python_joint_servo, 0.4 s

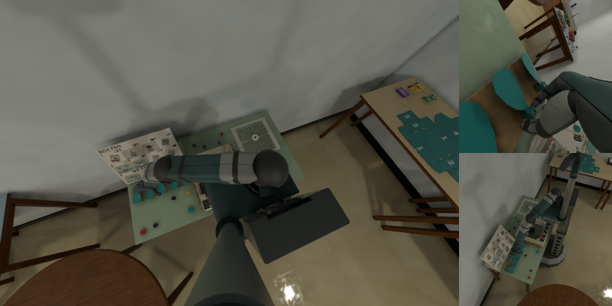R joints -64 97 54 -13 -31, 349 595 774, 35 0 -94, 2 100 0, 14, tips 15 26 124, 15 67 126, 7 44 74. Torso joints 865. Base. Camera -8 153 1791, 34 -13 -93, -37 -93 0
arm.servo_j([-1.125, 1.700, 0.942, -0.225, -0.549])
arm.gripper.move(0.014)
arm.move_thumb(0.015, 0.026, 0.124)
arm.move_index(0.015, 0.067, 0.126)
arm.move_middle(0.007, 0.044, 0.074)
torso.move(0.865)
base.move(0.000, 0.000, 0.000)

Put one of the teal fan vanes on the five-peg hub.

arm.servo_j([-1.126, 1.700, 0.942, -0.227, -0.549])
arm.gripper.move(0.006)
arm.move_thumb(0.015, 0.031, 0.124)
arm.move_index(0.016, 0.060, 0.126)
